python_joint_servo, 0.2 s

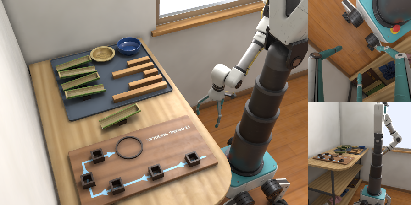R joints -40 10 -14 88 -3 -45 0, 57 -251 509, 3 0 -100, 94 34 3, 127, tips 0 -71 200, 60 35 201, -60 35 201. Torso joints 489. Base. Camera 774 626 1726, -28 -64 -71, -92 40 0
arm.servo_j([-0.691, 0.181, -0.248, 1.528, -0.049, -0.788, -0.006])
arm.gripper.move(0.127)
arm.move_thumb(0.000, -0.071, 0.200)
arm.move_index(0.060, 0.035, 0.201)
arm.move_middle(-0.060, 0.035, 0.201)
torso.move(0.489)
base.move(0.000, 0.000, 0.000)

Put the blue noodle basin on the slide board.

arm.servo_j([-0.750, 0.313, -0.273, 1.817, 0.070, -1.078, -0.083])
arm.move_thumb(0.000, -0.075, 0.200)
arm.move_index(0.064, 0.037, 0.200)
arm.move_middle(-0.064, 0.037, 0.200)
